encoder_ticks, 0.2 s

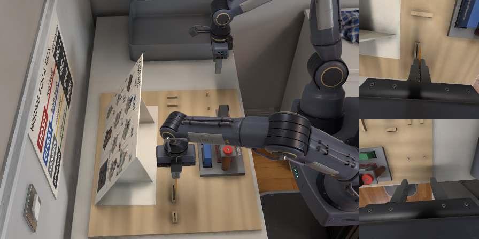R joints 4 12 -6 105 -21 61 1, 405 -315 198, -1 0 -100, 0 -100 0, 50. L joints -11 52 7 72 -28 65 -60, 569 83 122, 0 0 -100, -100 -1 0, 2. Torso joints 514. Base. Camera 596 826 1263, -3 -64 -77, -100 5 0
2092,2186,1985,3246,1806,2745,2058,50,1920,2638,2131,2869,1732,2784,1368,2,514,0,0,2048

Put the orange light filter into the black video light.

2092,2187,1985,3246,1806,2745,2058,50,1876,2592,2140,2892,1744,2823,1405,0,514,0,0,2048
